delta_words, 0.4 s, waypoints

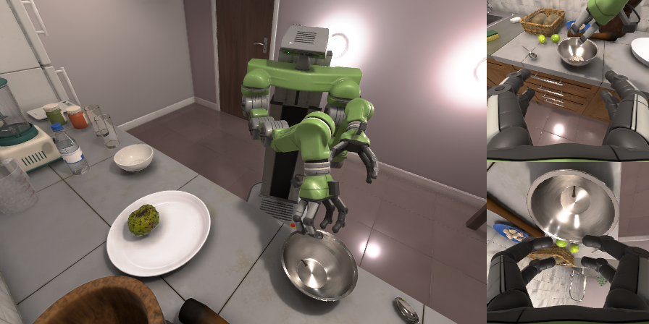R 204 465 311, 11 81 -58, 86 22 46, 40, tips 18 -28 130, 18 28 131, -18 28 130, -18 -28 130. L 344 441 522, -32 44 -84, -93 0 36, 115, tips 18 65 147, 18 -65 147, -18 -65 147, -18 65 147. Camera 612, 2 62 79, 100 -3 0

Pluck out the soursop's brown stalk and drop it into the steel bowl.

R left 6 up 22 away 30 tipaway 0t500500500i500500500m500500500r500500500 L down 1 close 1t500500500i500500500m500500500r500501500
